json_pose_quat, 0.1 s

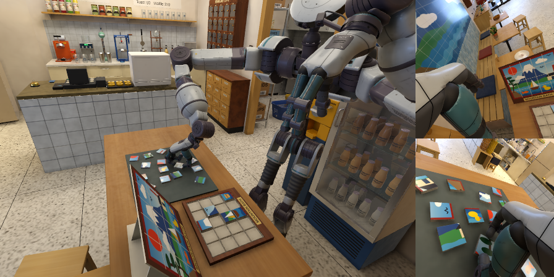R 570 -291 13, -1 -1 -100, 53 -85 0, 22, tips 24 28 133, 25 87 135, 9 54 91. L 648 304 505, 0 0 -100, -100 0 0, 119, tips 22 14 152, 30 -130 154, 6 -130 154. Base. Camera 1091 474 666, -60 -65 -47, -75 66 5
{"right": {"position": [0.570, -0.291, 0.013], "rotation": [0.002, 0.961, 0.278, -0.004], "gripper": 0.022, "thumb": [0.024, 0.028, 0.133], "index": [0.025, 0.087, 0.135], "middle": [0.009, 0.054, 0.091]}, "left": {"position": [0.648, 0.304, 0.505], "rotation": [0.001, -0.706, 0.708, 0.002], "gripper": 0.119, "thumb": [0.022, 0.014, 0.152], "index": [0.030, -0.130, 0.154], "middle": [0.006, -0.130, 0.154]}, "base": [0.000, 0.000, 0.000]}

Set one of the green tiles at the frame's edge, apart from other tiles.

{"right": {"position": [0.570, -0.291, 0.014], "gripper": 0.007, "thumb": [0.025, 0.039, 0.130], "index": [0.027, 0.075, 0.131], "middle": [0.009, 0.054, 0.087]}}
